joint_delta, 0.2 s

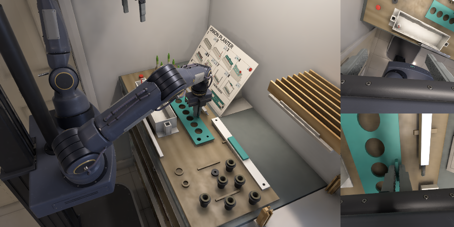R joints -13 66 15 62 -36 65 -51, 583 -1 48, 0 0 -100, 100 0 0, 5. L joints 3 7 17 70 -23 107 26, 401 280 434, 0 0 -100, 32 -95 0, 110. Torso joints 582. Base. Camera 144 -745 854, 28 67 -69, 93 -38 0

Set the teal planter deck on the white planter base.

R496485504497505518496495 L500499500500500500500500 B500500500
